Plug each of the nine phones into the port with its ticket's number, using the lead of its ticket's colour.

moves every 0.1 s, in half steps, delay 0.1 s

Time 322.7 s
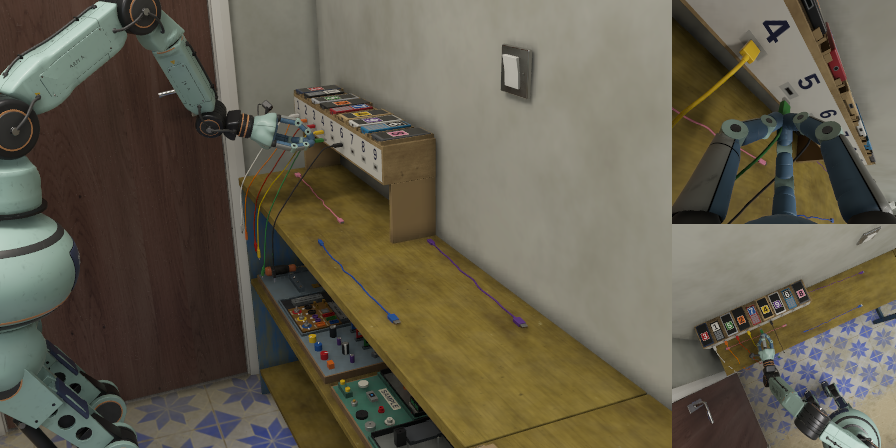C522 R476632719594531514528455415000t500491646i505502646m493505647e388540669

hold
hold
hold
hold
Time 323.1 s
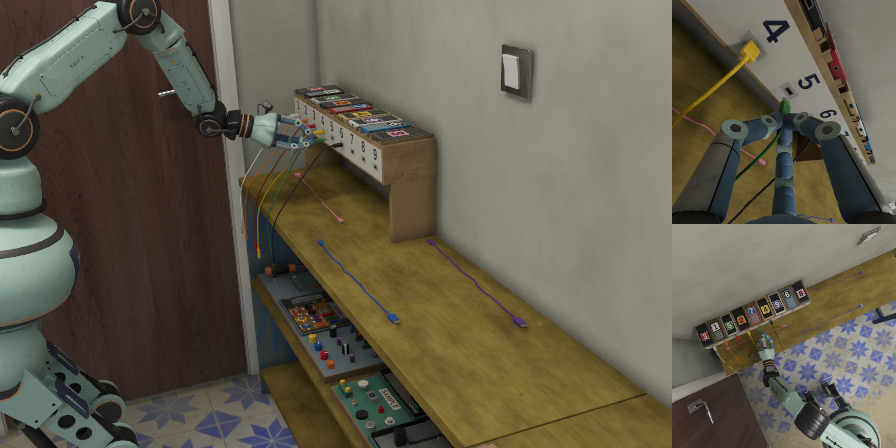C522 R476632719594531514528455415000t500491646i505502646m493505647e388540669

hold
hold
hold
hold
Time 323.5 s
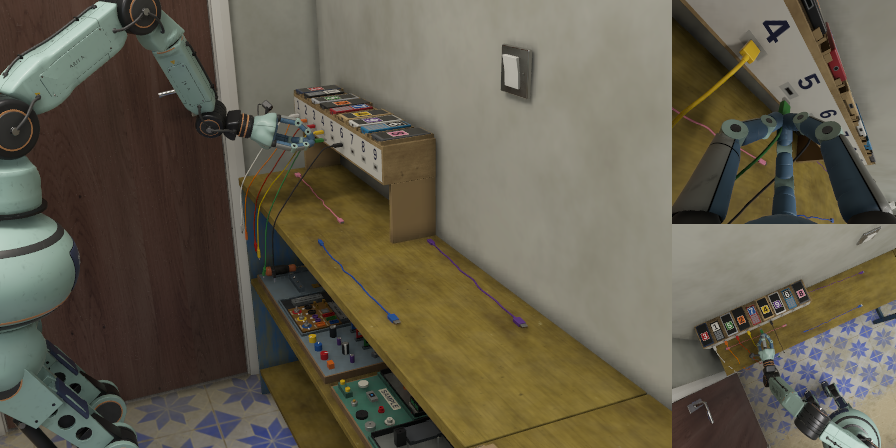C522 R476632719594531514528455415000t500491646i505502646m493505647e388540669

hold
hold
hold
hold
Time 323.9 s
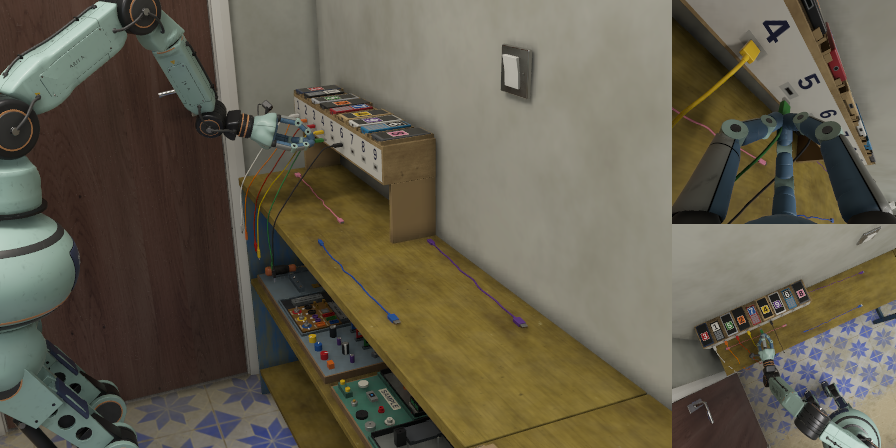C522 R476632719594531514528455415000t500491646i505502646m493505647e388540669

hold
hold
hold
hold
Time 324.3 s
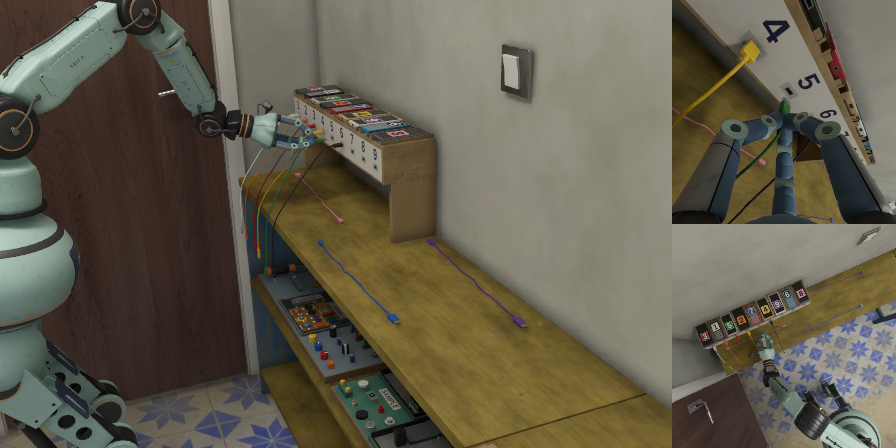C522 R476632719594531514528455415000t500491646i505502646m493505647e388540669

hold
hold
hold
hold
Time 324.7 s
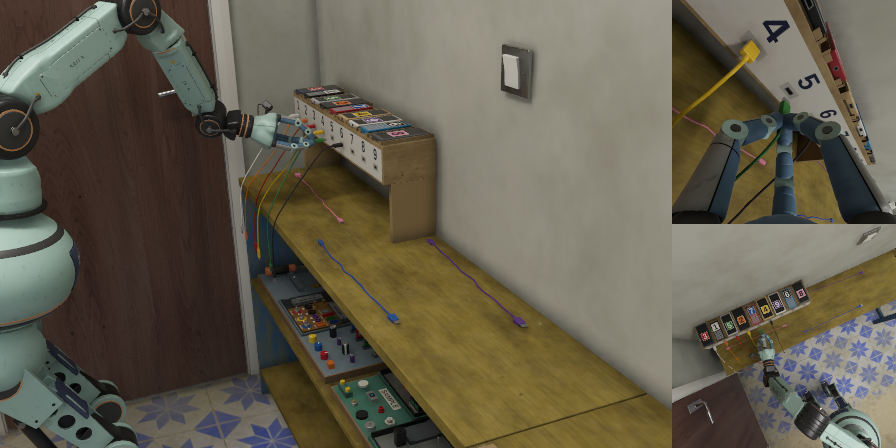C522 R476632719594531514528455415000t500491646i505502646m493505647e388540669

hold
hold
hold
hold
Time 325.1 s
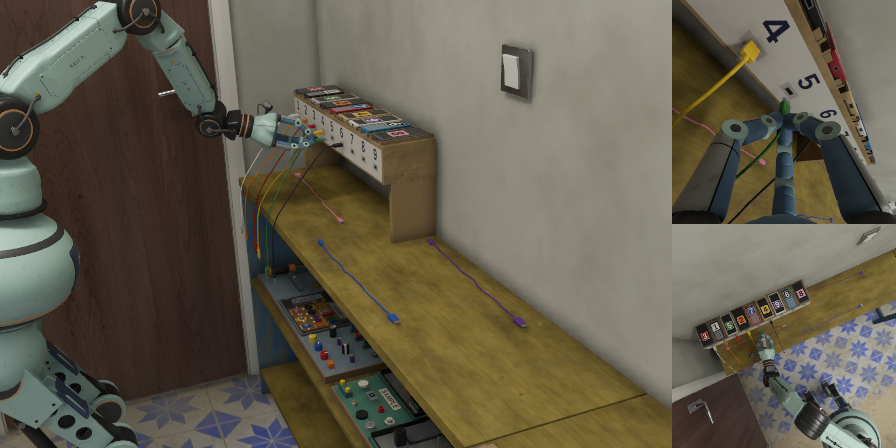C522 R476632719594531514528455415000t500491646i505502646m493505647e388540669

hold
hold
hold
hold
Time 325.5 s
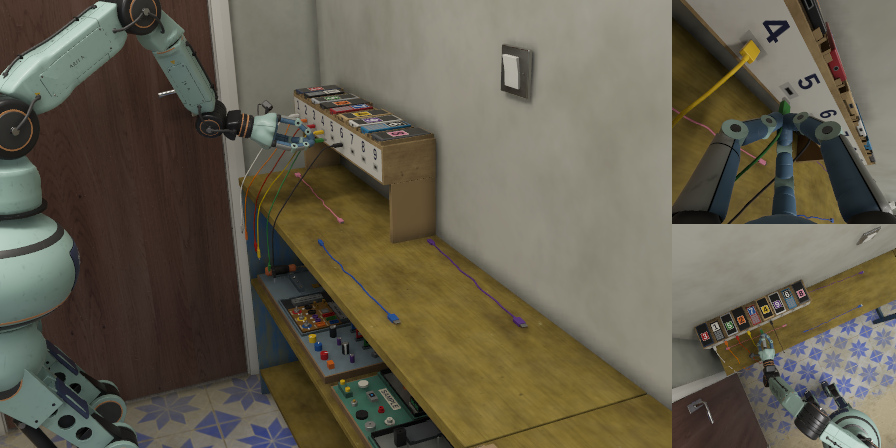C522 R476632719594531514528455415000t500491646i505502646m493505647e388540669

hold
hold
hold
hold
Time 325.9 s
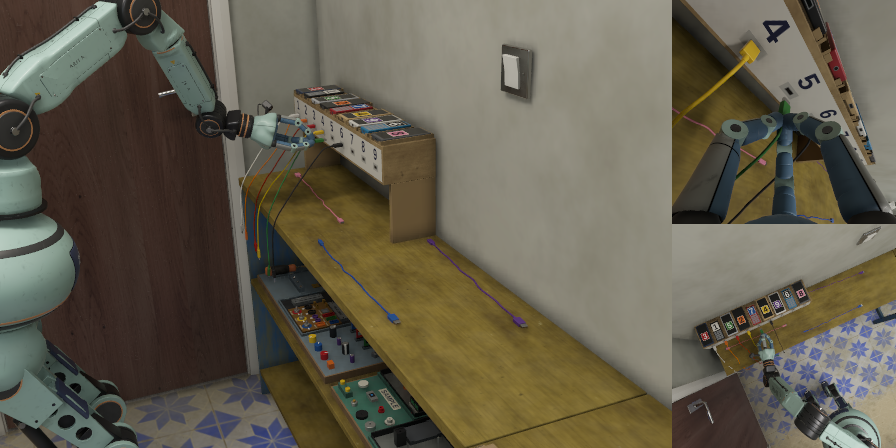C522 R476632719594531514528455415000t500492646i505502646m493505647e388540669

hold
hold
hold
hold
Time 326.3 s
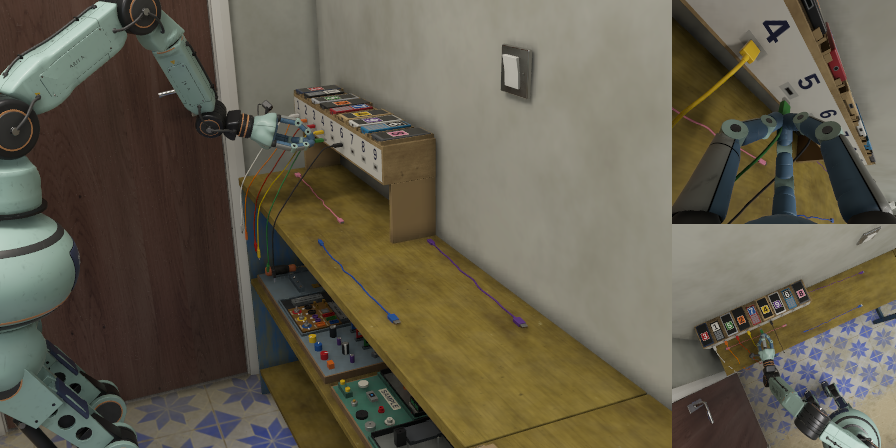C522 R476632719594531514528455415000t500492646i505502646m493505647e388540669

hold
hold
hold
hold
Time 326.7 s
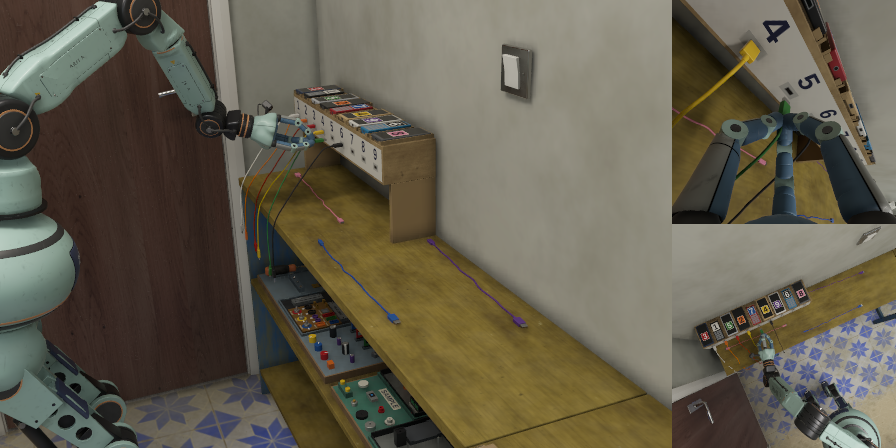C522 R476632719594531514528455415000t500492646i505502646m493505647e388540669

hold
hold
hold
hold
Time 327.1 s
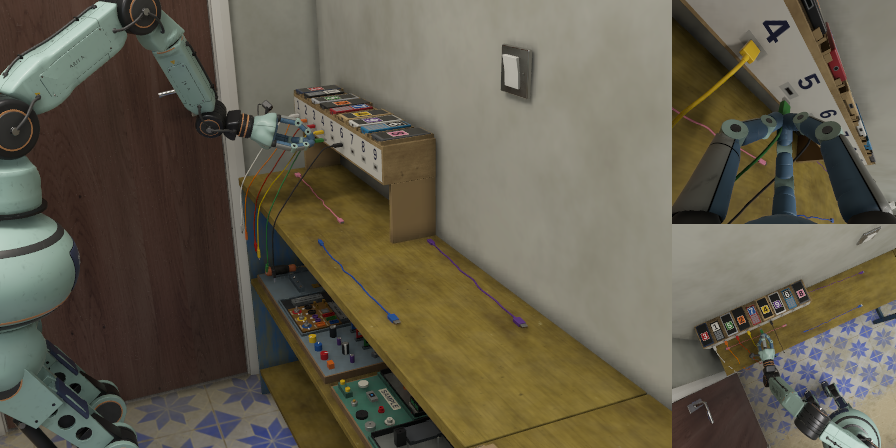C522 R476632719594531514528455415000t500492646i505502646m493505647e388540669

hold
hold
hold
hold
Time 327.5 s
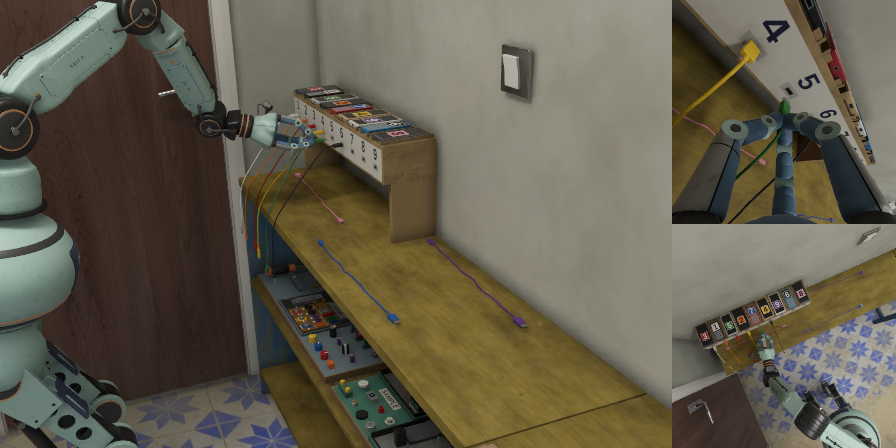C522 R476632719594531514528455415000t500492646i505502646m493505647e388540669

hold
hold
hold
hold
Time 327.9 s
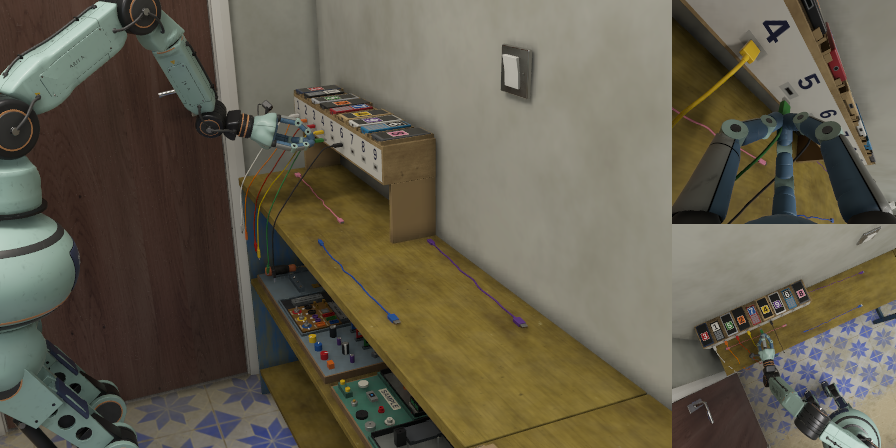C522 R476632719594531514528455415000t500492646i505502646m493505647e388540669

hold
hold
R502500502
R506498504500502500500
R508498503
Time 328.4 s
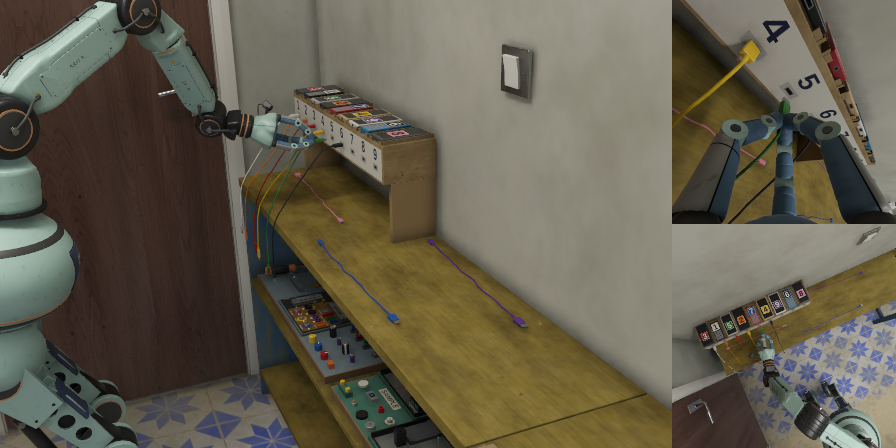C522 R476632719594531514528455415000t500492646i505502646m493505647e388540669

R508498505502502500500
R508498505502502498500
R508498505
R508500503
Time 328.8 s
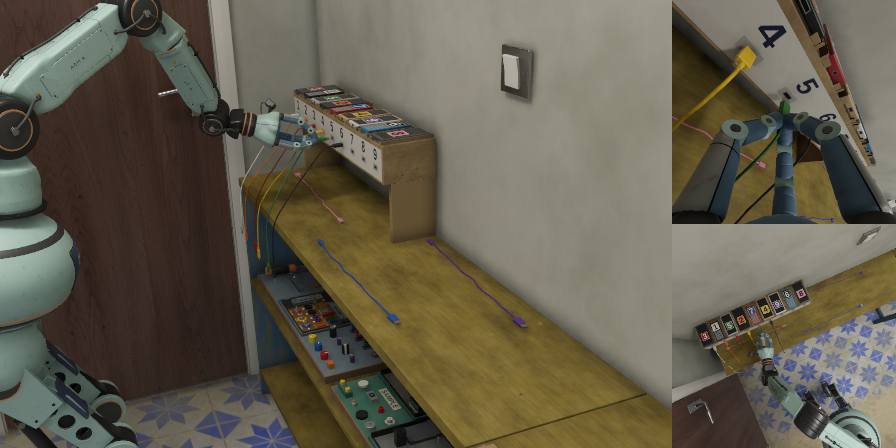C522 R478631720594531513526456414000t500492646i505502646m493505647e388542670

R508500501502500500500
R506502500
R506502500
R506502500
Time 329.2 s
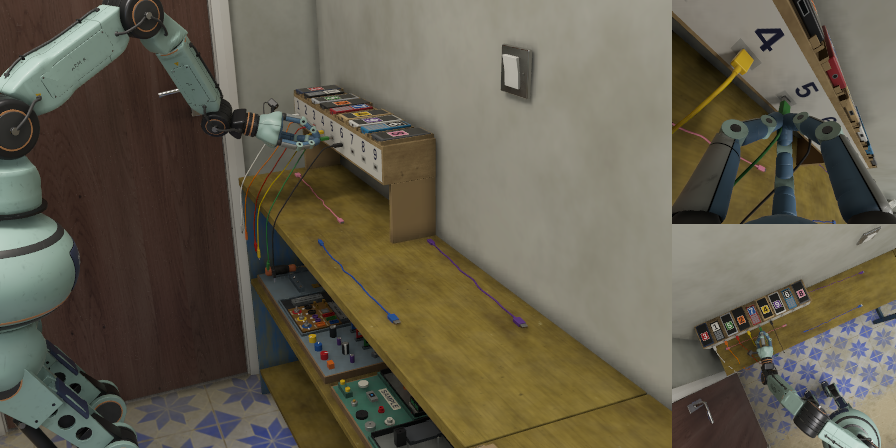C522 R479632720594530513526456414000t500492646i505502646m493505647e389542670

R506500500
R506500502
R508500503t500506498i495497497m508495496
R510500503
